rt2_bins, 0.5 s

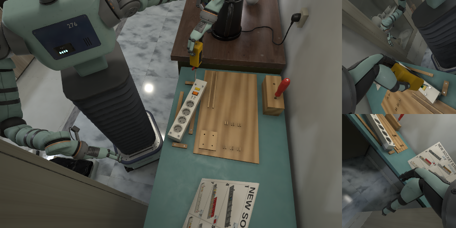R 439 -49 109, 0 0 -100, 47 88 0, 81, tips 13 -10 103, 18 89 104, 3 90 105. L 220 445 285, 0 0 -100, -44 90 0, 37, tips 13 -14 104, 18 -64 105, 4 -62 105. Base. Camera 769 163 819, -50 12 -86, 38 92 -9

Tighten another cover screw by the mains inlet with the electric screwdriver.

0 128 128 128 128 128 128 0 128 128 128 128 128 128 128 128 128 128 127 157 128 128 128 184 128 128 128 128 128 128 128 128 128 128 128 128
